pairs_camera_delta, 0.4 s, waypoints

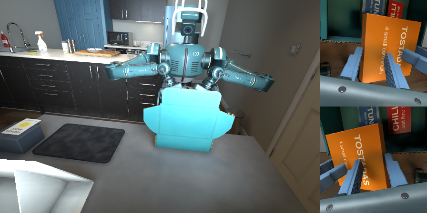R 86 10 760, 30 93 19, -95 28 12, 38. L 173 14 763, -47 86 21, -88 -47 -4, 38. Base. Camera 477, 5 -89 -46

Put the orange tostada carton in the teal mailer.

R: position x=-1 y=+21 z=-41 rotation rx=-0.2 ry=+0.2 rz=-0.9 grip=-2 | L: position x=-7 y=+20 z=-40 rotation rx=+0.1 ry=+0.2 rz=+0.9 grip=-2 | base forward=+0 left=+0 turn_left=+0.0
